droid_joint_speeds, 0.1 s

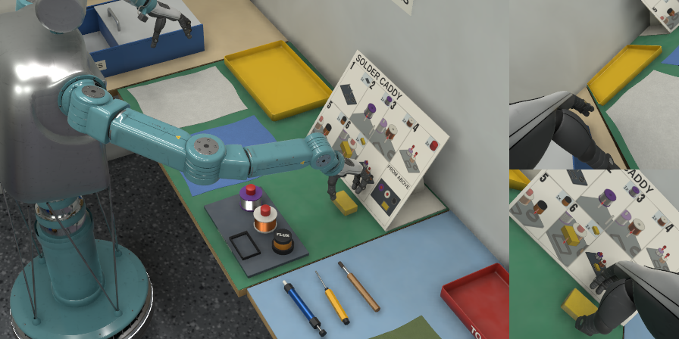R joints 83 56 -77 50 89 -46 -10, 646 -517 52, 0 0 -100, 100 1 0, 54, tips 15 12 125, 22 81 126, 4 81 125. L joints 84 60 -69 132 53 -87 69, 479 224 150, 0 0 -100, -100 0 0, 96, tips 15 12 123, 21 -106 124, 4 -106 125. Torso joints 240. Base. Camera -249 -1717 1475, 34 66 -67, 88 -47 0

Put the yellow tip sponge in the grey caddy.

[-0.16, -0.09, 0.04, -0.14, 0.05, 0.14, -0.11, 0.44, 0.000, 0.000, 0.000, 0.000, 0.000, 0.000, 0.000, 0.000, 0.000, 0.00, 0.01, 0.00, 0.01, 0.00, 0.00, 0.00, 0.00, 0.000, 0.000, 0.000, 0.000, 0.000, 0.000, 0.000, 0.000, 0.000, 0.000, 0.000, 0.000, 0.00]
